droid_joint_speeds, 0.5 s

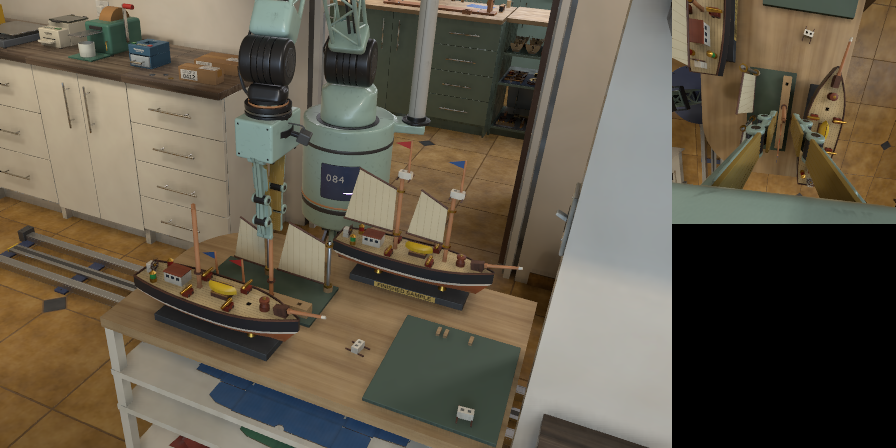R joints 5 34 108 0 38 -80, 748 -64 1018, 0 0 -100, 97 -26 0, 29. Torso joints 157. Base. Camera 1814 217 1635, -87 -12 -49, -16 99 4

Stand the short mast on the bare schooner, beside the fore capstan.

[0.00, 0.15, 0.05, 0.00, -0.20, 0.00, 0.83, 0.000, 0.000, 0.000, 0.000]
